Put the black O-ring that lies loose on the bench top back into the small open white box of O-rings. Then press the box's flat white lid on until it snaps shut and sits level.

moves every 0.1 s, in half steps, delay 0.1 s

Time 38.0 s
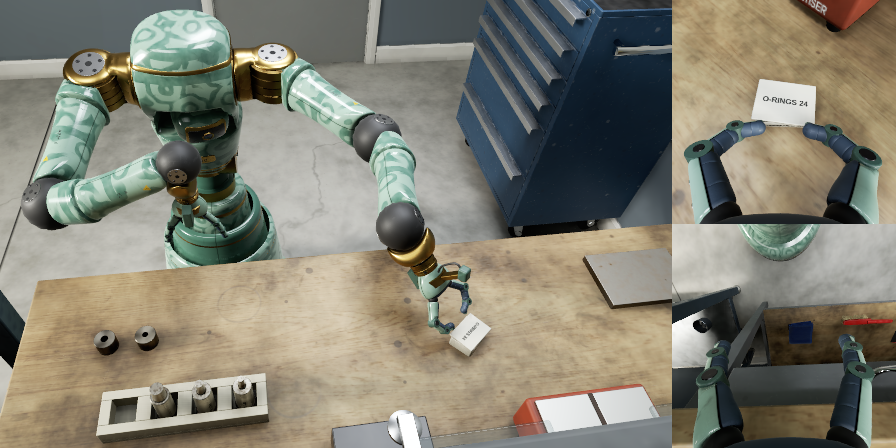C548 R446680400500600501599500514083t500450596i500549597e388662401 L553665350556568453437500423026t500519584i500482585e524647433

L517498486500504500500
L513502490499504498500
L507502496
L500504500500502500500
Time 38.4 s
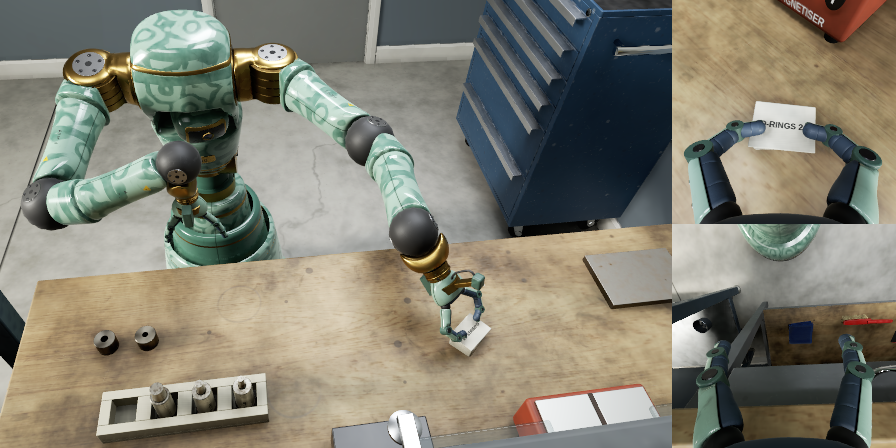C548 R446680400500600501599500514083t500450596i500549597e388662401 L557666346555568451434500425026t500519584i500482585e521646429

L498504504
L498502504
L498500504500496500500
L496500505500492500500
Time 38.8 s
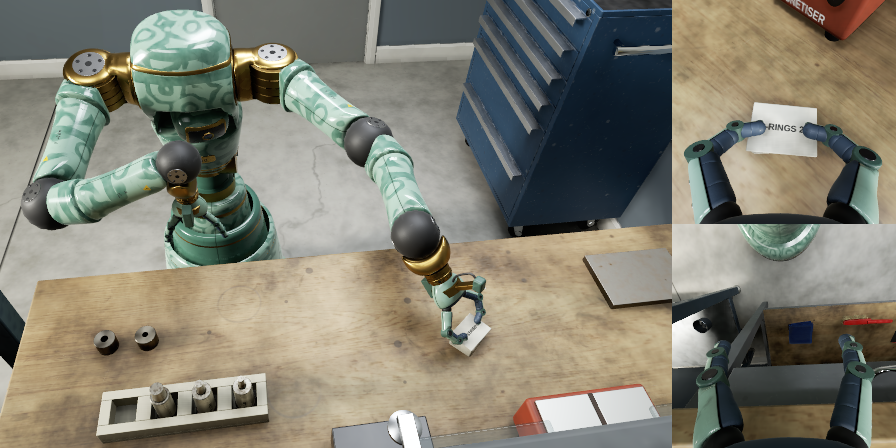C548 R446680400500600501599500514083t500450596i500549597e388662401 L557667346555568452435500424026t500519584i500482585e520646428

L496500505499488498500
L498500504500488500500
L498498504500490500500
L498498504500492500500
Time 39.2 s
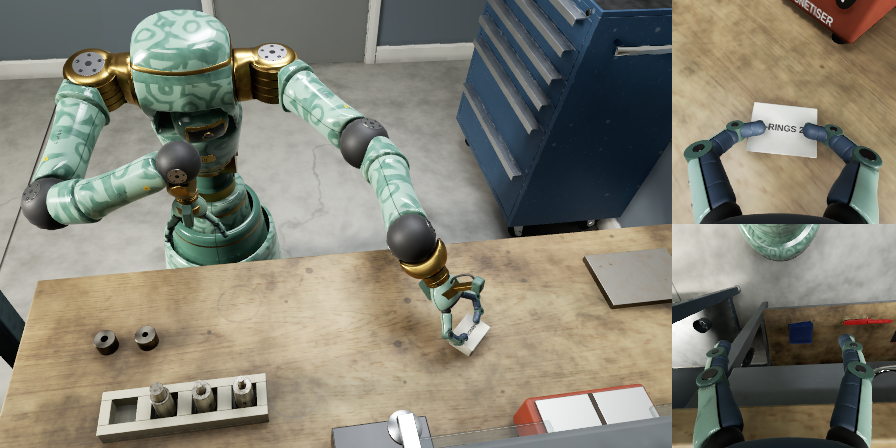C548 R446680400500600501599500514083t500450596i500549597e388662401 L557667346559568456441500420026t500519584i500482585e518646427

hold
L498496504500498500500t500500501
L498494504
L496492505
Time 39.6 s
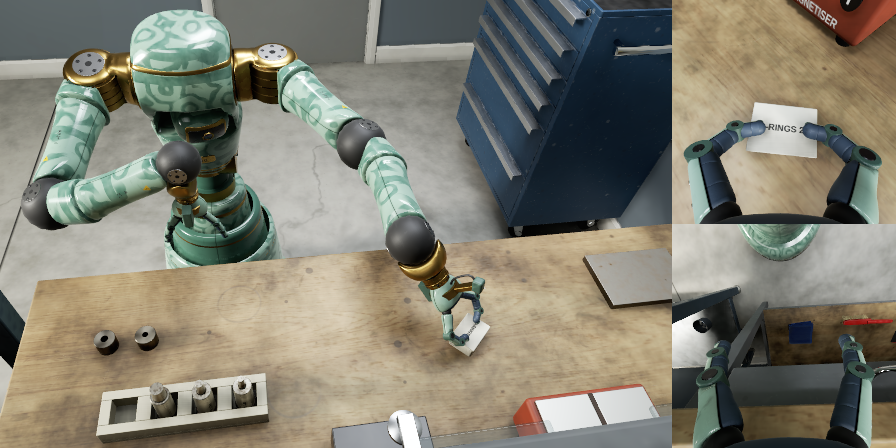C548 R446680400500600501599500514083t500450596i500549597e388662401 L557666346560568458442500418026t500519585i500482585e517645426

L496490505
L496490505
L496492505t500500499
hold
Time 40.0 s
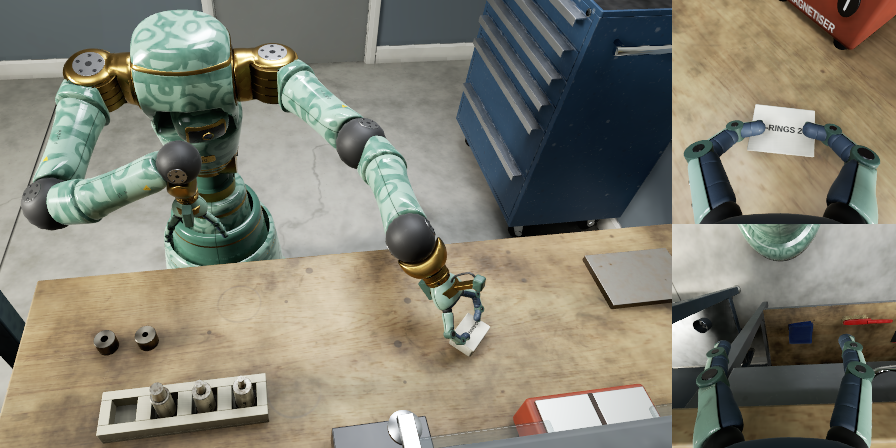C548 R446680400500600501599500514083t500450596i500549597e388662401 L557665346560568458442500418026t500519585i500482585e517645426

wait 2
Lt500499500i500502499
L498498505t500496499i500507498
Lt500495500i500505500
Li500504501
Li500504501
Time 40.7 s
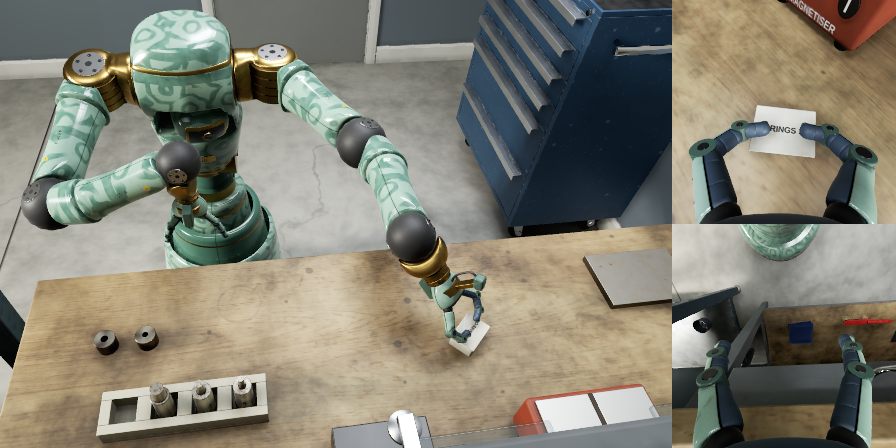C548 R446680400500600501599500514083t500450596i500549597e388662401 L557665346560568458442500418018t500516584i500486584e517645426

Lt500498500i500505500
Lt500497500i500505500
Lt500497500i500505500
Lt500496500i500505500
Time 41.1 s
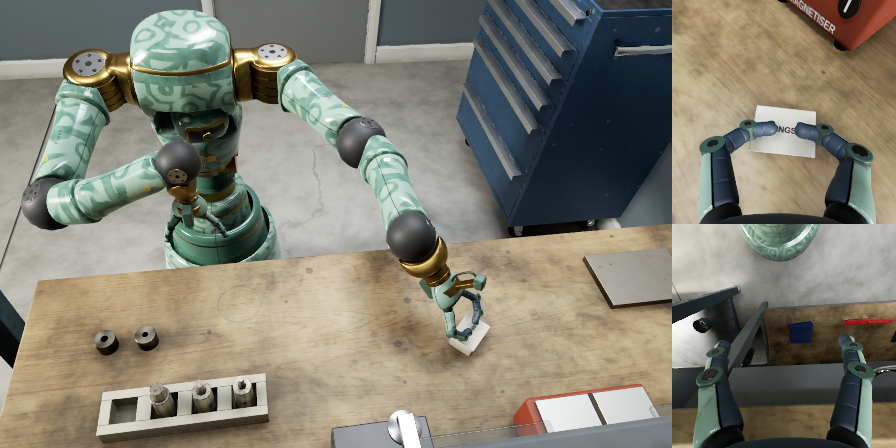C548 R446680400500600501599500514083t500450596i500549597e388662401 L557665346560568458442500418011t500512584i500491585e517645426

Lt500496500i500505500
Lt500496500i500505500
Lt500496500
Lt500496500
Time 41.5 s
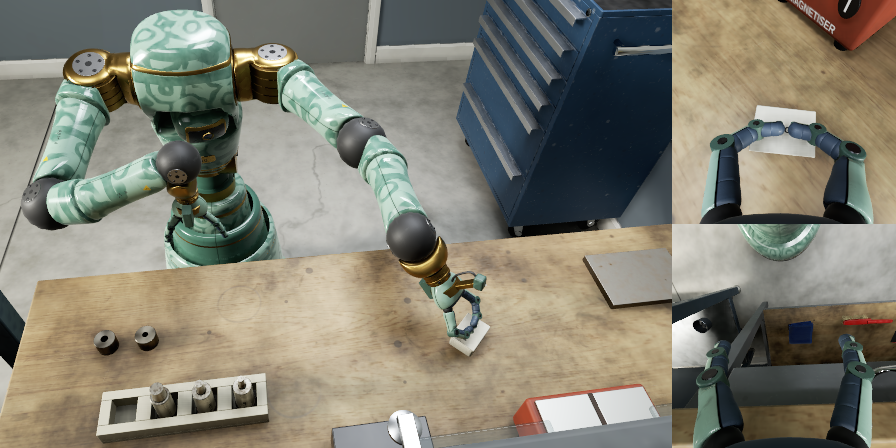C548 R446680400500600501599500514083t500450596i500549597e388662401 L557665346560568458442500418000t500507584i500497585e517645426

Lt500496500
L496502505
L496506505t500498498i500506497
L496510505
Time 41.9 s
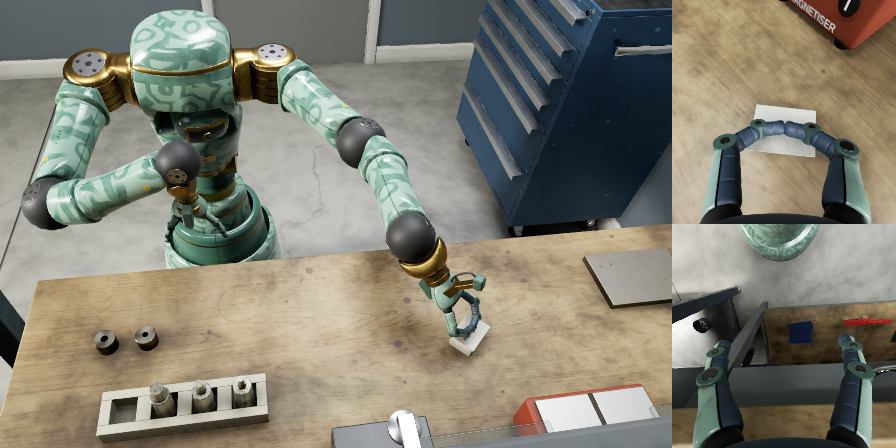C548 R446680400500600501599500514083t500450596i500549597e388662401 L557666346560568458442500418000t500505585i500497586e517645426

L496512505
L498512505i500505497
L498514504t500496498i500506496
L498516504t500493495i500511492
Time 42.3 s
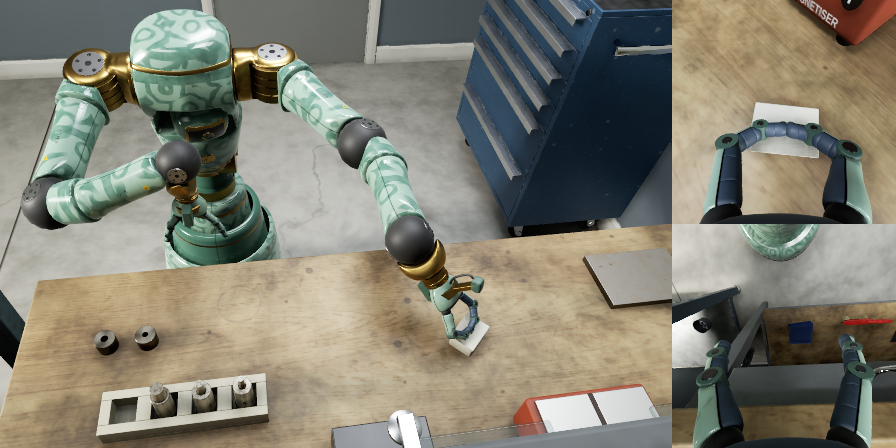C548 R446680400500600501599500514083t500450596i500549597e388662401 L557667346560568457442499418000t500506584i500498584e518646426

L498518504t500491494i500514490
hold
Li500513491
L499512503
L499508503
L499504503
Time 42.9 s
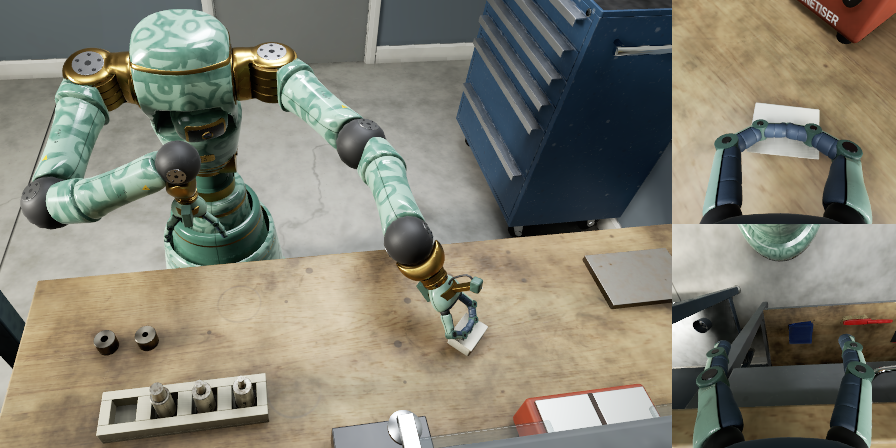C548 R446680400500600501599500514083t500450596i500549597e388662401 L557667347560568457442500418000t500505583i500498583e517646426

L499500503
L499498503
L499496503
L500492504
L498490505
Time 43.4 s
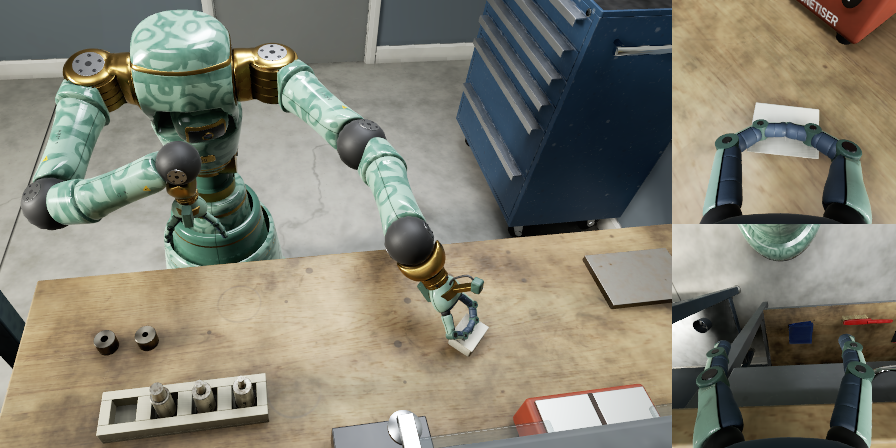C548 R446680400500600501599500514083t500450596i500549597e388662401 L557667346560568458442500418000t500505584i500499584e517645426

L497488506t500492495i500512491
L496488505t500491494i500513490
hold
hold
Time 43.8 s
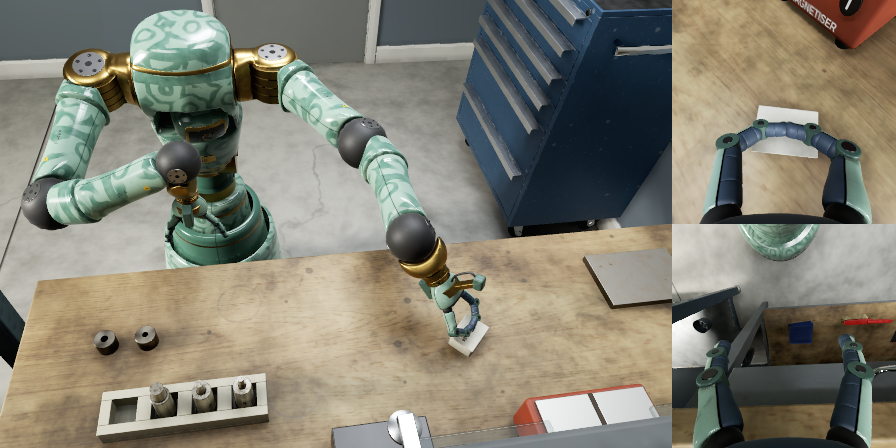C548 R446680400500600501599500514083t500450596i500549597e388662401 L557665346560568458442500418000t500505584i500498585e517645426

hold
L495502503i500514489
L493508504t500493495i500511492
L493512504t500499498i500504497
L496514505t500499499i500503498
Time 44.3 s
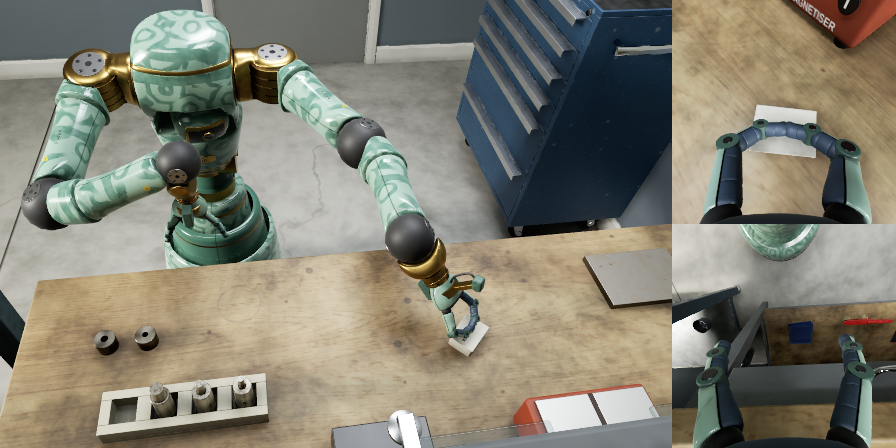C548 R446680400500600501599500514083t500450596i500549597e388662401 L557666346560568458442500418000t500505584i500498585e517646426

L496514505t500499499
L496516505t500496497i500507495
L497520502t500492495i500512491
L498522501
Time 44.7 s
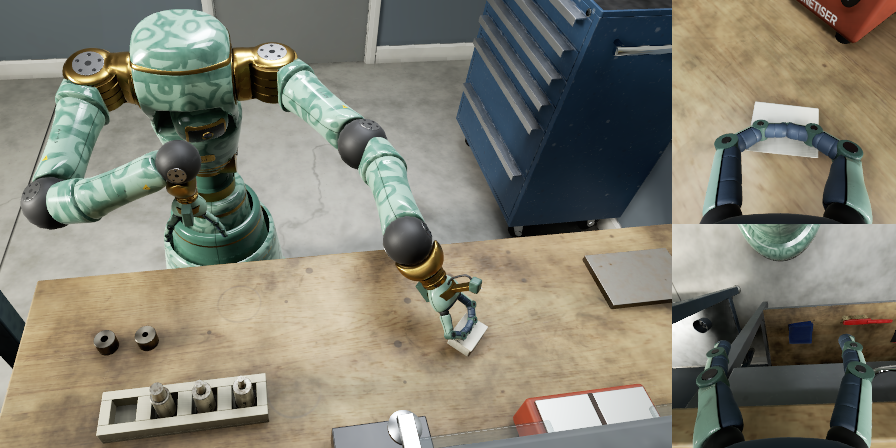C548 R446680400500600501599500514083t500450596i500549597e388662401 L557667346560567457442499418000t500506583i500499583e517646426

Li500513492
Lt500491496
L499516503
L499512503
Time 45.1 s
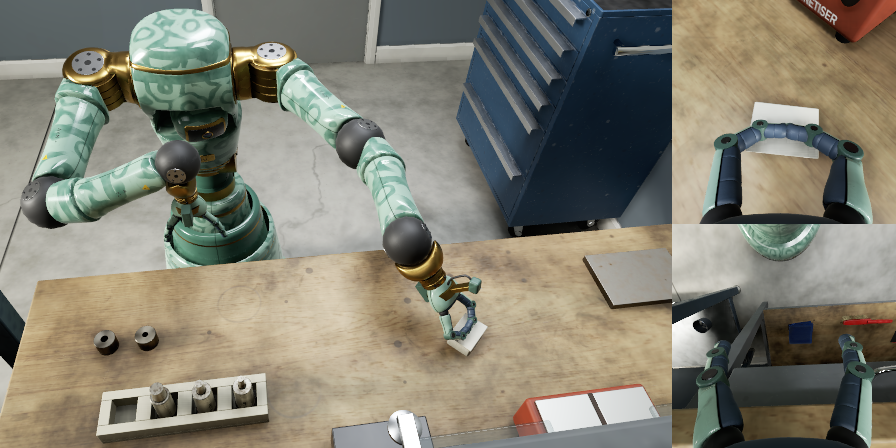C548 R445680400500600501599500514083t500450596i500549597e388662401 L556667346560567457442499418000t500505582i500498583e517646426

L499508503
L501502502i500514491
L501500502
L499496503
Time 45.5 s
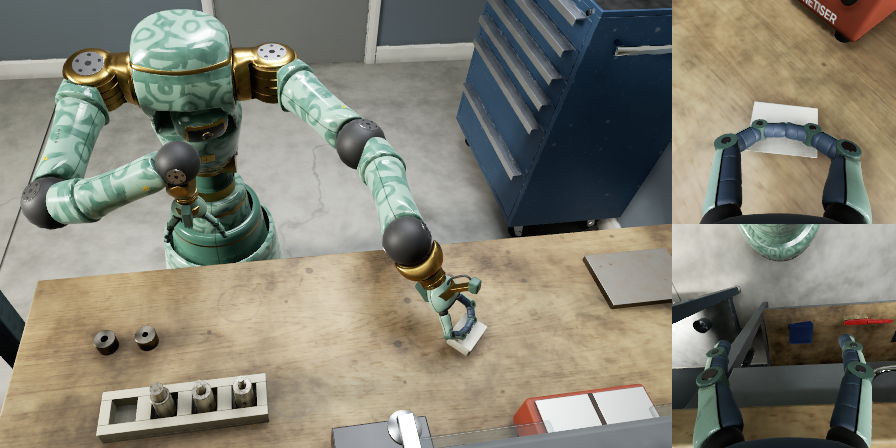C548 R446680400500600501599500514083t500450596i500549597e388662401 L556667346560568458442500418000t500505583i500498584e517646426

L498494505
L498492505t500492494
L498488505t500493495i500512491
L498488504t500492494i500513490
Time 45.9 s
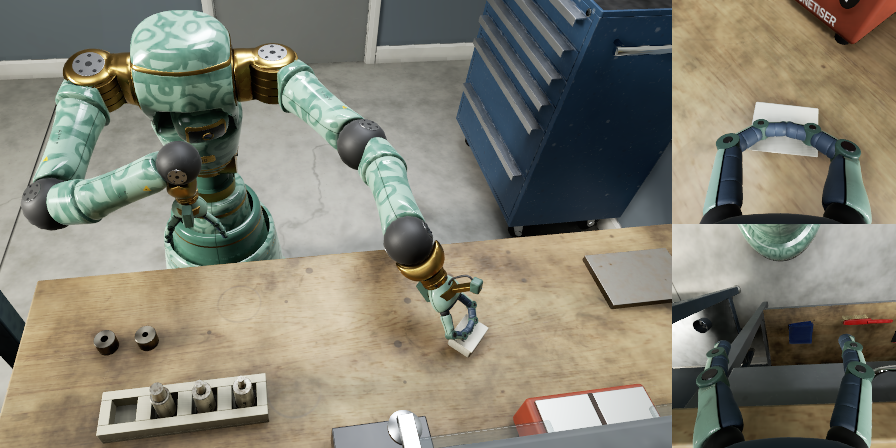C548 R446680400500600501599500514083t500450596i500549597e388662401 L557666346560568458442500418000t500505584i500499585e517645426

L496492505t500491493i500513489
hold
hold
L498498504
